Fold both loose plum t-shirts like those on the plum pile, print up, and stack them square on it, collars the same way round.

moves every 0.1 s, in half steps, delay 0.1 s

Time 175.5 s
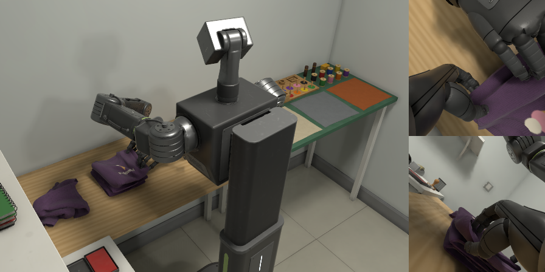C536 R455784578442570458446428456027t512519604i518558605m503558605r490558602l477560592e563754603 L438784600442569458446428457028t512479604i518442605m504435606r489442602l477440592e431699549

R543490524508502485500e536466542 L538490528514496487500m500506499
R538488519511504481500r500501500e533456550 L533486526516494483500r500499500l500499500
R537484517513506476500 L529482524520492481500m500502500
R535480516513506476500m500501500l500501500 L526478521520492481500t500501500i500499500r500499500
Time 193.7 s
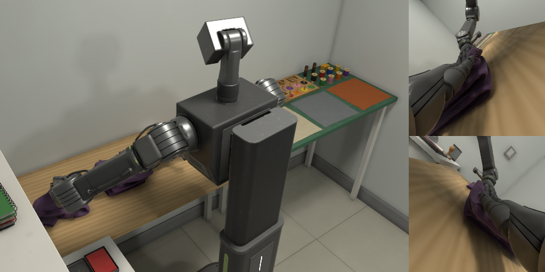C536 R457798582465591477424458451024t546587562i522620581m504627588r485622581l467603572e559744614 L420798554532591528432542440026t547413562i522378580m504370585r485378581l466396571e416725478

R502498499 L502498499500500500500t500500501i500500498m500501502
Rm500503495 Li500499498r500501502l501501501
Li500499497m500502502
Rm499502495 L502500499i500499497m500501501r500502502
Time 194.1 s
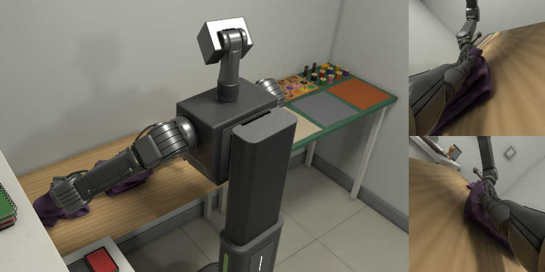C536 R457798581464591477424458451025t546587562i522620581m504628587r485622581l467603572e559744614 L420797554532590528432543441025t547413563i522379581m504370585r485377581l467397571e416725477

Rm500502497 Li501499496r500501500
Li501498495m500501501
Rm500499501 Li501498494r500501501
Rm500498502 Li500500498m500502502l500501501
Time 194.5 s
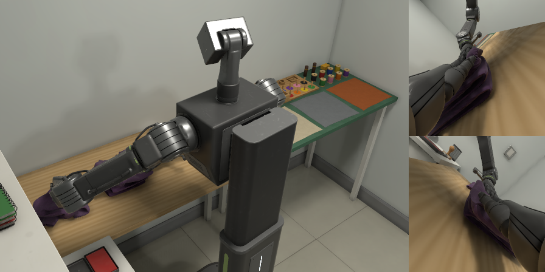C536 R457798581465591477423458451026t546587562i522620581m504631583r485622581l467603572e559744614 L420797554532590528432543441026t547413563i523378578m504371585r485378581l467397571e417725478

Li500499500
Li499502504
hold
Ll499500500
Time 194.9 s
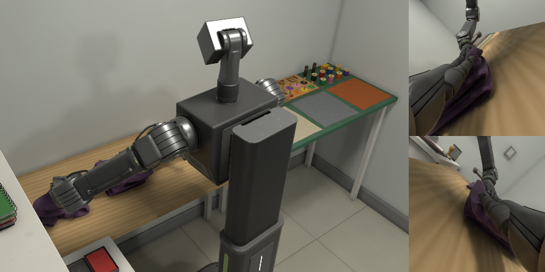C536 R457798581465591477423458451025t546587562i522620581m504629585r485622581l467603572e559744614 L420797554532590528432543441026t547413563i523377577m504371586r485378582l467397572e416725477

Li500502503
Li500502504
R499500498 L499500498498500501500i500503504
R499500498500502500500 L496500500i500502503l500501501
R496500497 L493500499498502501500
